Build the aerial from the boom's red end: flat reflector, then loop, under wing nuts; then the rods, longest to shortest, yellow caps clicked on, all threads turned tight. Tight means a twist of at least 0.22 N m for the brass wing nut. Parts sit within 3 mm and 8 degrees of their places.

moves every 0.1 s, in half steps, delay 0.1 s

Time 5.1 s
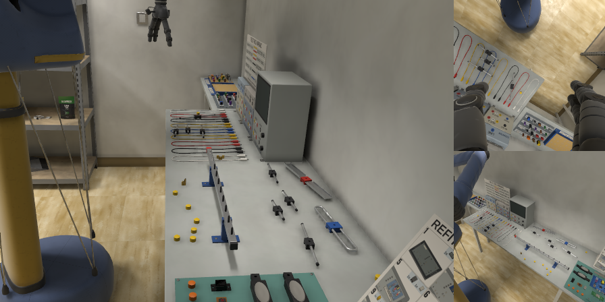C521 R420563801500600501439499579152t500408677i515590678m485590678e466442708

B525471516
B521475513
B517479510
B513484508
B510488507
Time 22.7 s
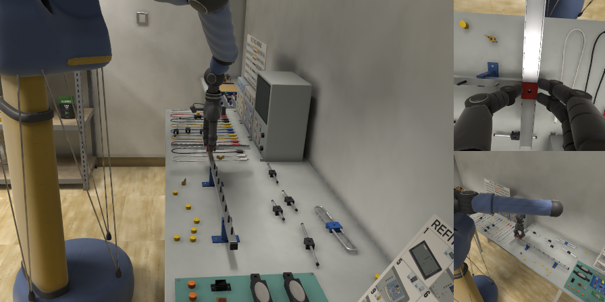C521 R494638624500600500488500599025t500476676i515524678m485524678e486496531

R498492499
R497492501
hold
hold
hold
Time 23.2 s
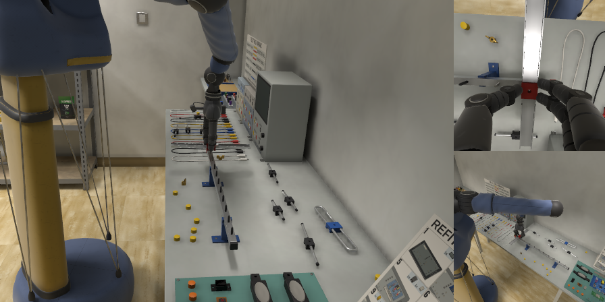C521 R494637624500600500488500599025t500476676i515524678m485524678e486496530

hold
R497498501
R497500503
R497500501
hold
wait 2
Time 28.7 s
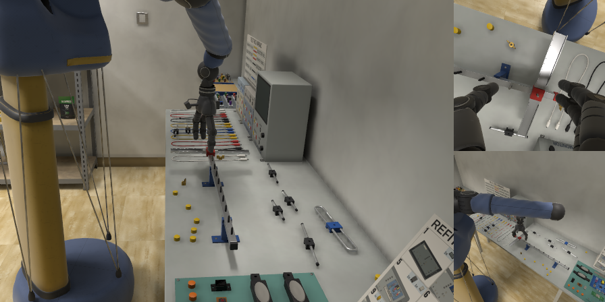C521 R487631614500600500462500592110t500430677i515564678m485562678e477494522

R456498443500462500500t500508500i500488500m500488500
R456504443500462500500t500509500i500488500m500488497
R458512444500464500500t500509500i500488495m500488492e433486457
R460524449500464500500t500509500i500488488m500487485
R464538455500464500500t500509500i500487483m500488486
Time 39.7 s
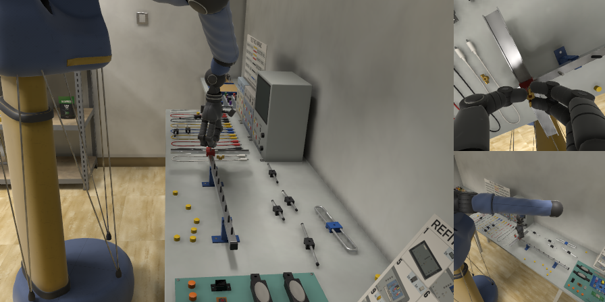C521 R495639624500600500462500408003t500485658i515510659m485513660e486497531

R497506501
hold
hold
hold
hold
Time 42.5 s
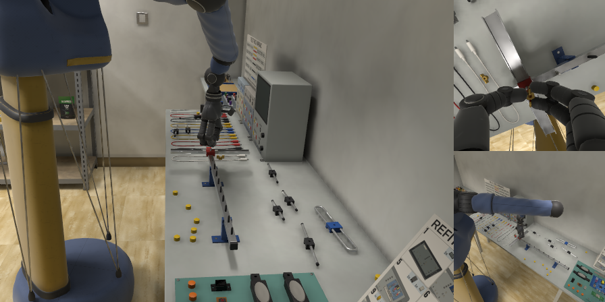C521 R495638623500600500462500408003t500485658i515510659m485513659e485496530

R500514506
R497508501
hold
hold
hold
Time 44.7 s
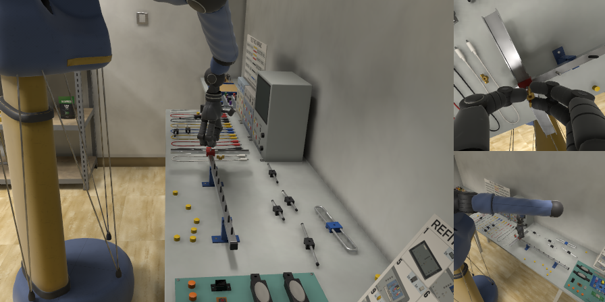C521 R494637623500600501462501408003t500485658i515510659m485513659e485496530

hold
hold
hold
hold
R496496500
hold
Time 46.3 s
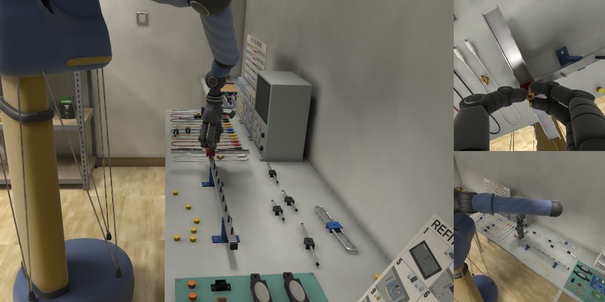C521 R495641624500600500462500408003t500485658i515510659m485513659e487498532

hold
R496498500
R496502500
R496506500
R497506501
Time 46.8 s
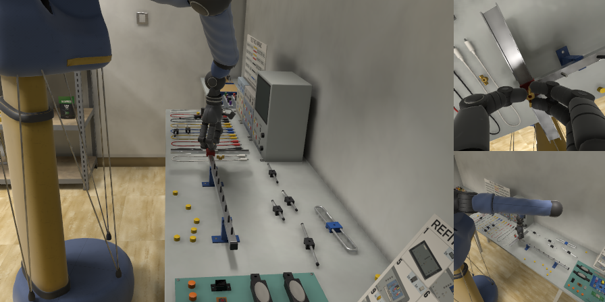C521 R495641624500600500462500408003t500485658i515510659m485513659e488498532

R497506501
R496506500
R497494501
hold
R498492499
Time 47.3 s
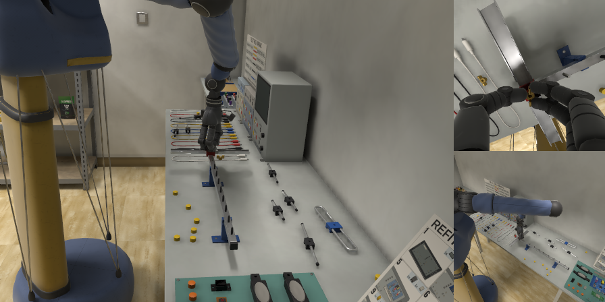C521 R495643625500600500462500408003t500485658i515510660m485513660e488499533

hold
hold
hold
R497492501
R496484498
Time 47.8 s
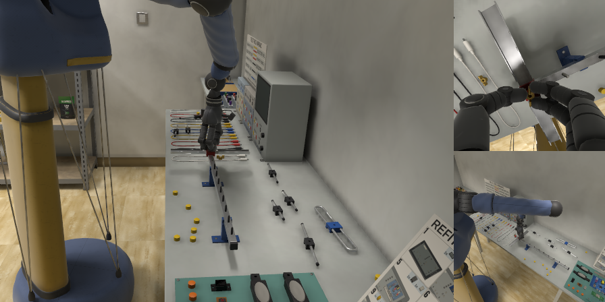C521 R495642624500600500462500408003t500485658i515509660m485513660e488498532

R494474493
R492470488
R492476488
R494486493
hold
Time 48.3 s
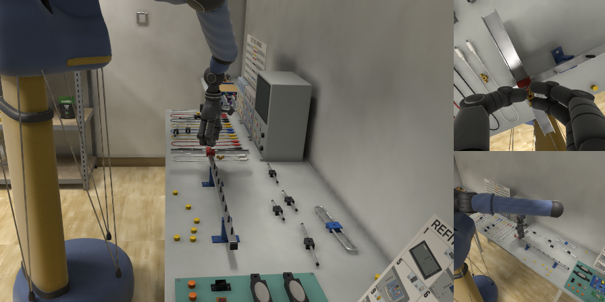C521 R494637622500600501462501408003t500485658i515509660m485513660e485496529

R498498499
hold
hold
R501504509
R503514519
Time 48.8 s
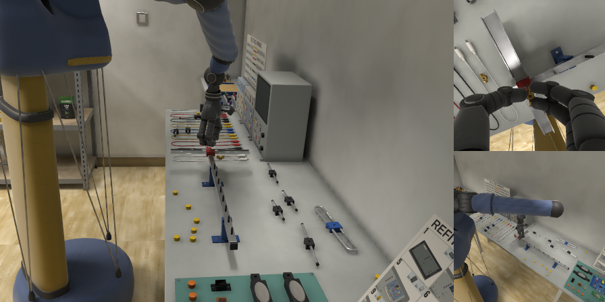C521 R494637622500600500462500408003t500485658i515509660m485513660e484495529

R503516514
R500512506
R497506501
hold
hold
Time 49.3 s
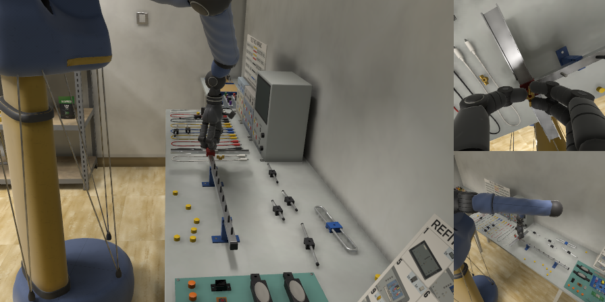C521 R495641624500600500462500408003t500485658i515509660m485513660e487498532

hold
hold
hold
R499498502
hold
hold
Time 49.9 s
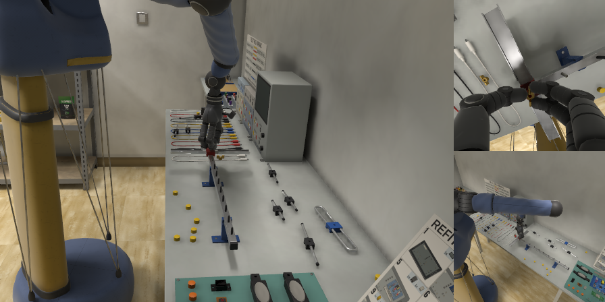C521 R495641625500600500462500408003t500485658i515509660m485513660e487498532

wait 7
R496500500
R496502500
R496502498
R498502499t500509495i500495498m500490495
R497502501
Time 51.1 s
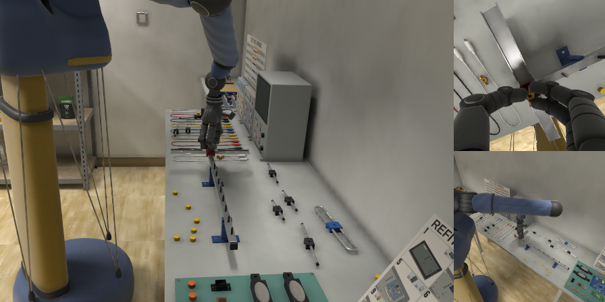C521 R495642624500600500462500408003t500485658i515509660m485513660e488498532

R497502501
R497504501
hold
hold
hold
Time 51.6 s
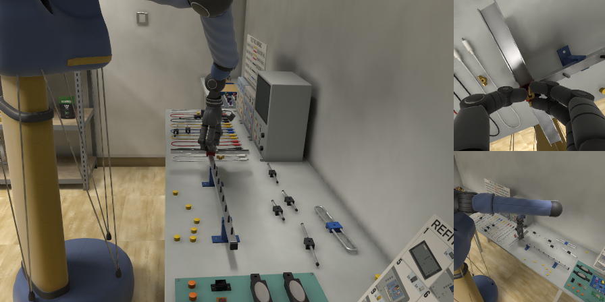C521 R495643625500600500462500408003t500485658i515509660m485513660e488499533

R498496499500512500500
R498496499500530500500
R498496499500556500500
R498496499498580499500
R499496502498592499500
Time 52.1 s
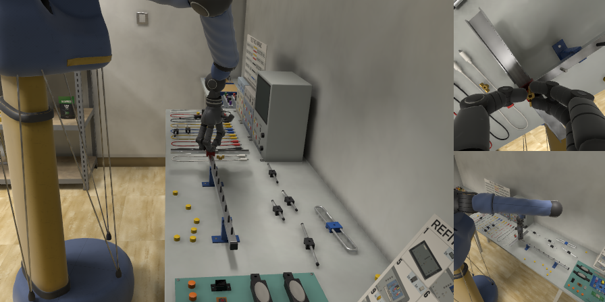C521 R495643624500600501441500419003t500485658i515509660m485513660e488499532

R499496502498594499500
R499496502501594498500
R499496502501592498500
R501496503498594499500
R500496504498594499500
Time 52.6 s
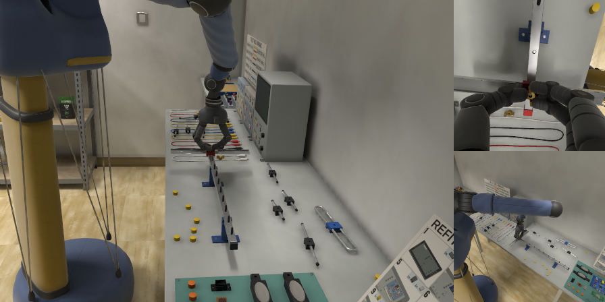C521 R495643624500600501400501493003t500486658i515510660m485514660e487499532

R502496505500594500500
R502496505500594500500
R503496503498594499500
R505496504498592499500
R505496504498594499500
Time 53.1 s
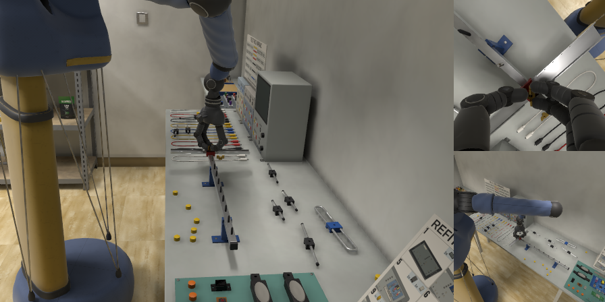C521 R494643624500600500432500573003t500486658i515510660m485514660e488499532

R507496505500594500500
R507496503501594498500
R507496503499594497500
R507498503498594499500
R508498501500594500500
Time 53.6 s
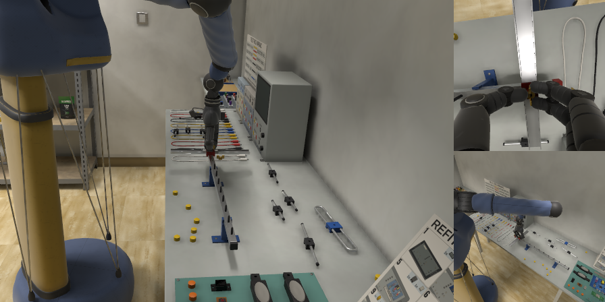C521 R493643624500600499513500599003t500486658i515510660m485514660e488499533

R508496501500594500500
R509496499500594500500
R507498499500594500500
R505498498498588499500
R505498498498554499500
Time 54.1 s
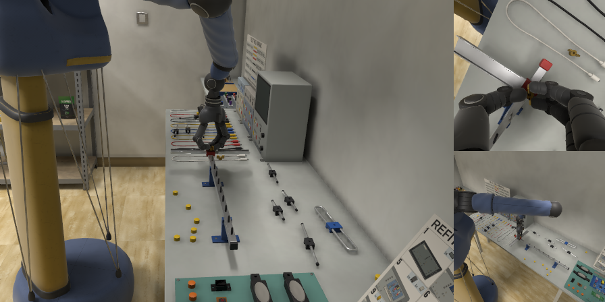C521 R494643625499600500585501553003t500484658i515508660m485513660e488500533

R505498498501520498500
hold
hold
R504494495500500500500t500507496i500497498m500493496
R504486495500498500500t500502499i500499500m500497499
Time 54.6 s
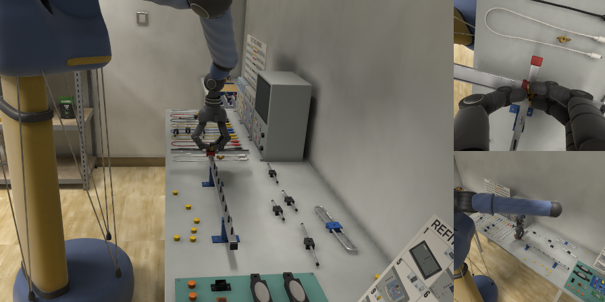C521 R494643625500600500595500530003t500484659i515508660m485512660e488500533

R503472497500490500500t500499500i500501500m500501500
R499460502500476500500t500498500i500502500m500502500
R494456508500454500500t500497499i500504500m500504500
R491458511500432500500t500490500i500515500m500511500
R490470513500416500500t500483500i500518500m500518500
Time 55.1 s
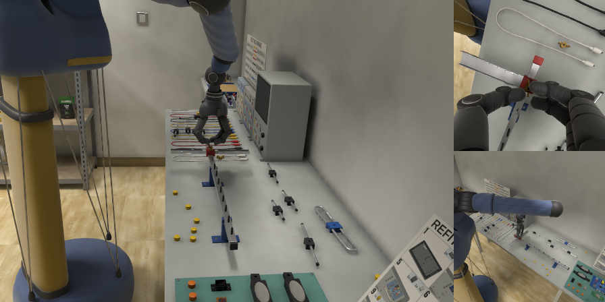C521 R494636625500600500587500549008t500481659i515510660m485514660e487497531

R490484513500406500500t500482507i500527510m500524510
R489492515502402501500t500478517i500524517m500525518
R488496514499402502500t500482516i500518514m500518515
R488498513500402500500m500510507
R490498513500404500500i500507503m500504502
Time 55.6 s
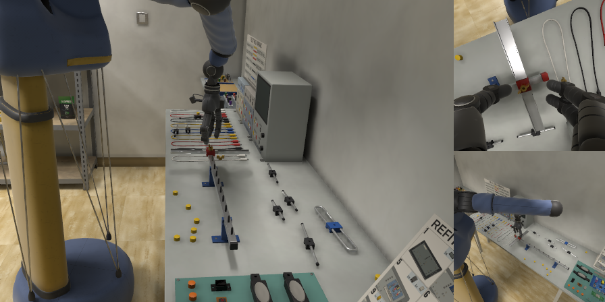C521 R492632629500600500517500598070t500452674i515544675m485547676e488498533

R489496515500404500500t500497501
R488498514500402500500t500500499
R488498514500402500500
R488496514502404501500
R491496511502426501500
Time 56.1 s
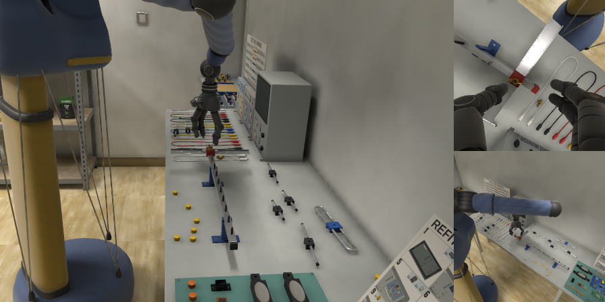C521 R490632632501600500431501572079t500448677i515550678m485550678e490501535

R496498505500464500500
R497498501
hold
hold
hold
hold
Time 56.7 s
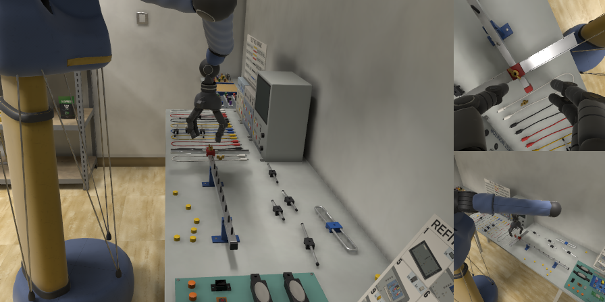C521 R489632634500600500411500545079t500448676i515550678m485550678e491502536

R496496500
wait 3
R496500498
R494504498
R493506497
R493506497
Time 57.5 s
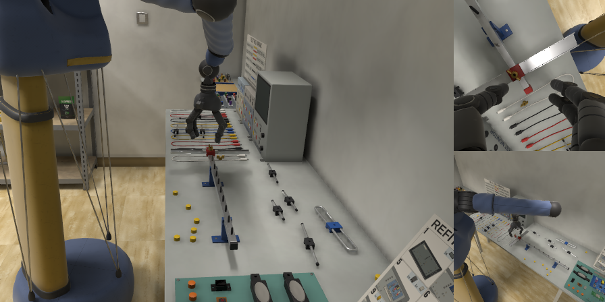C521 R489633633500600500411500545079t500448676i515550678m485550678e490502536

R493506497
R491506496
R491506496
R493506497
R493506495
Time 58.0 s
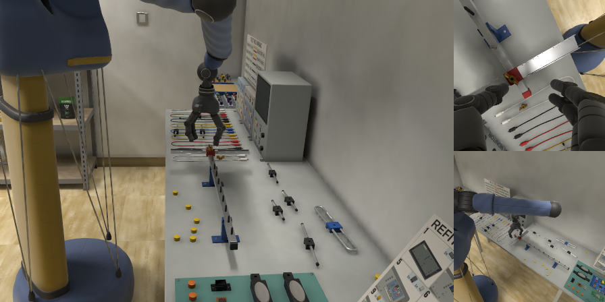C521 R487635632500600500411500545079t500448676i515550678m485550678e490502535

R494504493
R497500492
R497496490
R498496488
R498496488
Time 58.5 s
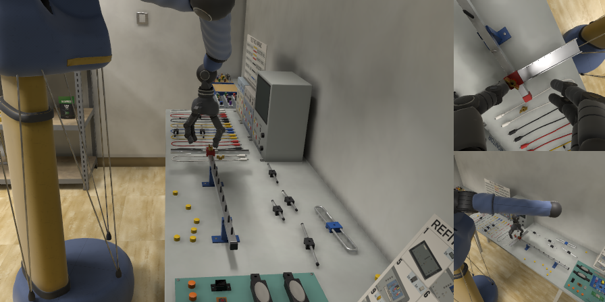C521 R487636630500600500411500545079t500448676i515550678m485550678e489501534

R496498490
R493498491
R491498490
R489498489
R489498489
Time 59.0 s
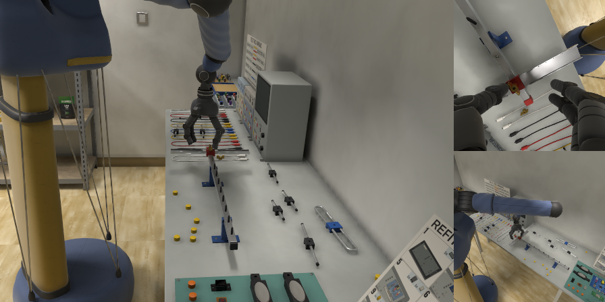C521 R486636627500600500411500545080t500448676i515550678m485550678e487499532

R489496491
R488496493
R487498495
R486498497
R486498497
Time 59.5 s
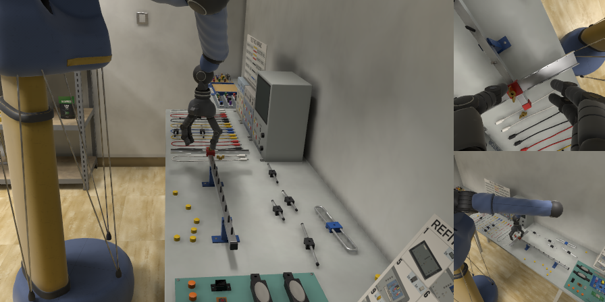C521 R484636625501600500411501545081t500447676i515550678m485550678e486497531

R487498501t500502501
R486496503t500503501
R485496505
R485498505t500504500
R486498503
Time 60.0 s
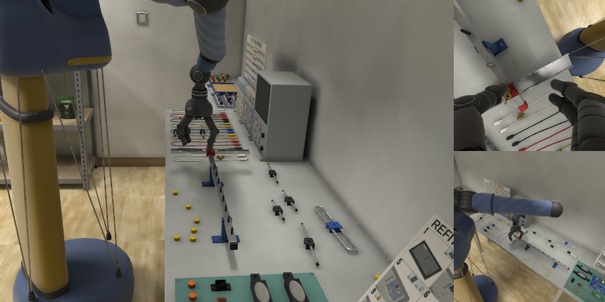C521 R481636625501600500411500545081t500447677i515550678m485550678e486497530

R487498505
R488498508t500504499
R490498509
R490498509
R489498511
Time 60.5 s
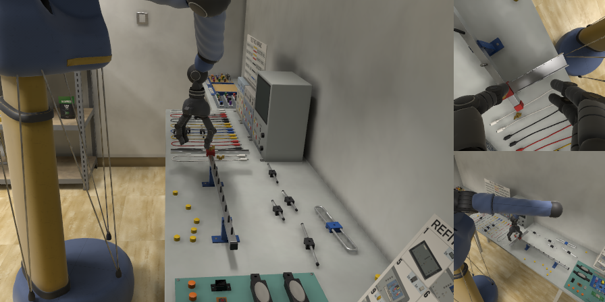C521 R479636626501600500411500545079t500449676i515550678m485550678e487499531

R491496511
R495496513
R497498514t500501500
R497498514
R497498512
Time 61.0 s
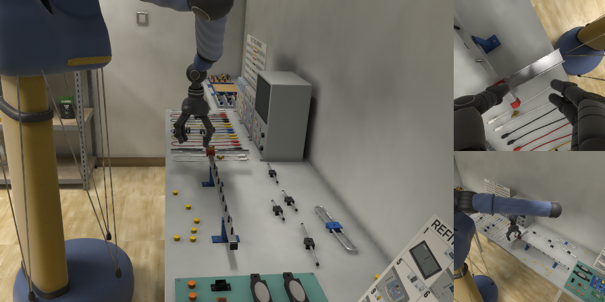C521 R478636629500600500411500545078t500449676i515550678m485550678e489501533

R500498511
R502498512t500500501
R502498512
R504498512e506498507
R506498511t500499500
